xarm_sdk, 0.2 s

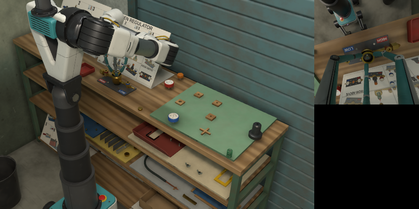R 426 134 932, 0 0 -100, 75 66 0, 37, tips 0 -22 199, 26 15 199, -20 11 199. Base. Camera -761 -1120 1971, 62 52 -59, 64 -77 1
arm.set_servo_cartesian([425.9, 133.7, 931.7, 179.9, -0.2, 131.2])
arm.set_gripper_position(181)
arm.move_thumb(0.0, -21.9, 199.0)
arm.move_index(26.2, 14.6, 198.9)
arm.move_middle(-20.4, 11.1, 199.1)
base.move(0.0, 0.0, 0.0)

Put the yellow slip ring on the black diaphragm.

arm.set_servo_cartesian([426.5, 131.8, 928.9, 180.2, -0.7, 131.2])
arm.set_gripper_position(109)
arm.move_thumb(0.0, -15.4, 197.8)
arm.move_index(16.8, 8.2, 196.3)
arm.move_middle(-10.7, 5.5, 196.1)
base.move(0.0, 0.1, 0.0)
